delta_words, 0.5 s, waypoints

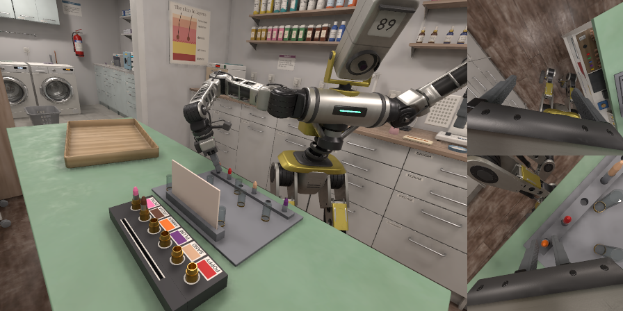R -24 354 773, 42 91 7, 15 0 -99, 27. L 644 93 588, 0 100 0, -100 0 -6, 110. Base. Camera 398, 3 37 93, 100 -9 0

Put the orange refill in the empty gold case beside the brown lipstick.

R down 1 tipaway 0 close 27 L right 0 B500500500
